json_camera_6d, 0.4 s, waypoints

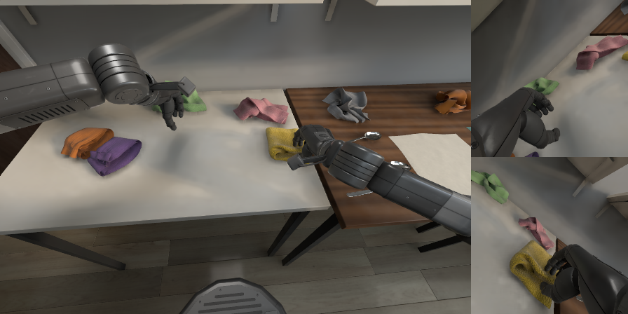R 190 -24 570, -5 31 95, -7 -95 30, 21, tips 15 28 124, 21 64 125, 4 64 125, -13 64 122, -28 68 110. L -166 -105 529, -1 57 82, -9 82 -57, 36, tips 15 -22 125, 21 -72 126, 4 -72 125, -12 -73 121, -27 -75 109. Base. Head -5 42. Camera 468, 1 -61 -79
{"right": {"position": [0.190, -0.024, 0.570], "rotation": [-0.996, 0.054, -0.068, -0.072, -0.950, 0.303], "gripper": 0.021, "thumb": [0.015, 0.028, 0.124], "index": [0.021, 0.064, 0.125], "middle": [0.004, 0.064, 0.125], "ring": [-0.013, 0.064, 0.122], "little": [-0.028, 0.068, 0.110]}, "left": {"position": [-0.166, -0.105, 0.529], "rotation": [0.996, 0.084, -0.042, -0.093, 0.815, -0.571], "gripper": 0.036, "thumb": [0.015, -0.022, 0.125], "index": [0.021, -0.072, 0.126], "middle": [0.004, -0.072, 0.125], "ring": [-0.012, -0.073, 0.121], "little": [-0.027, -0.075, 0.109]}, "base": [0.000, 0.000, 0.000], "head": [-0.087, 0.732]}

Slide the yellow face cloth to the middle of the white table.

{"right": {"position": [0.190, -0.024, 0.570], "rotation": [-0.996, 0.054, -0.068, -0.072, -0.950, 0.303], "gripper": 0.008, "thumb": [0.015, 0.034, 0.124], "index": [0.021, 0.057, 0.125], "middle": [0.004, 0.056, 0.125], "ring": [-0.013, 0.054, 0.122], "little": [-0.028, 0.059, 0.110]}, "left": {"position": [-0.166, -0.105, 0.529], "rotation": [0.996, 0.084, -0.042, -0.093, 0.815, -0.571], "gripper": 0.036, "thumb": [0.015, -0.021, 0.125], "index": [0.021, -0.072, 0.126], "middle": [0.004, -0.072, 0.125], "ring": [-0.012, -0.073, 0.121], "little": [-0.027, -0.075, 0.109]}, "base": [0.000, 0.000, 0.000], "head": [-0.087, 0.732]}
